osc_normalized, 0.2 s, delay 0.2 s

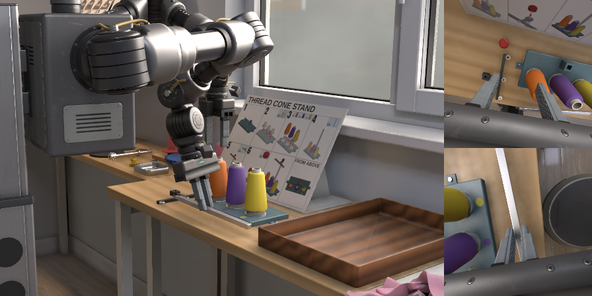R 375 -13 44, 15 -23 -96, -97 -22 -10, 11. L 502 165 166, -1 0 -100, 13 -99 0, 62. Base. Camera -324 -1345 482, 48 86 -19, 87 -49 1

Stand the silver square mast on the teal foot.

[0.021, 0.019, 0.261, 0.215, 0.047, 0.000, 1.00, 0.000, 0.000, 0.000, 0.000, 0.000, 0.000, -0.12, 0.000, 0.000, 0.000]
